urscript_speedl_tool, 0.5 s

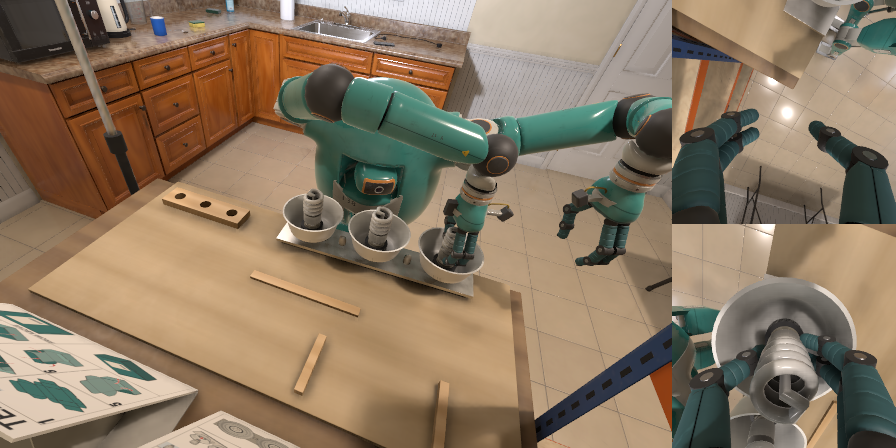R 294 481 490, 0 100 0, -3 0 -100, 33, tips 0 -26 145, 12 25 146, -12 24 146. L 507 397 445, 1 100 1, -8 -1 100, 55, tips 0 36 146, 12 -36 147, -12 -36 146. Base. Camera 1462, 6 65 75, 100 -9 0

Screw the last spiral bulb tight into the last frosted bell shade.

speedl(in_tool([0.002, 0.000, 0.000, 0.00, 0.00, 1.10]), a=5) # right
rq_move(218) # right
set_thumb([0.000, 0.007, -0.004]) # right
set_index([0.000, -0.005, -0.001]) # right
set_middle([0.000, -0.007, -0.002]) # right
speedl(in_tool([0.000, 0.000, 0.000, 0.00, 0.00, 0.00]), a=5) # left
rq_move(143) # left
set_thumb([0.000, 0.000, 0.000]) # left
set_index([0.000, 0.000, 0.000]) # left
set_middle([0.000, 0.000, 0.000]) # left
set_base([0.000, 0.000, 0.000])
